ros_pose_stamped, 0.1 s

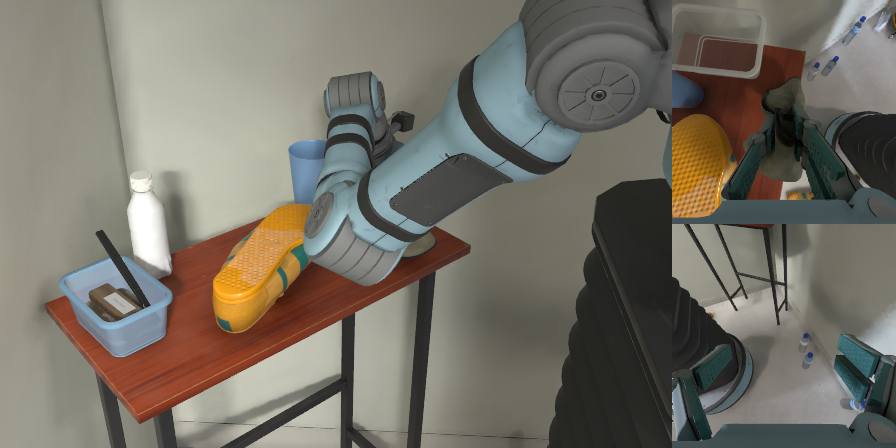R 420 -306 29, 26 73 -63, 93 -37 -4, 120. L 458 345 112, 37 -23 -90, -56 -82 -2, 20. Camera -495 345 660, 86 7 -51, 9 -100 0
right_pose: {position: {x: 0.4198, y: -0.3058, z: 0.0289}, orientation: {x: -0.752, y: -0.498, z: -0.346, w: 0.258}}
right_gripper: {position: 0.1200}
left_pose: {position: {x: 0.4576, y: 0.3446, z: 0.1123}, orientation: {x: 0.931, y: -0.291, z: 0.214, w: 0.054}}
left_gripper: {position: 0.0202}

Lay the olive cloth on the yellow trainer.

right_pose: {position: {x: 0.4201, y: -0.3058, z: 0.0286}, orientation: {x: -0.753, y: -0.498, z: -0.345, w: 0.257}}
left_pose: {position: {x: 0.4402, y: 0.3741, z: 0.1522}, orientation: {x: 0.952, y: -0.210, z: 0.219, w: 0.050}}
left_gripper: {position: 0.0184}
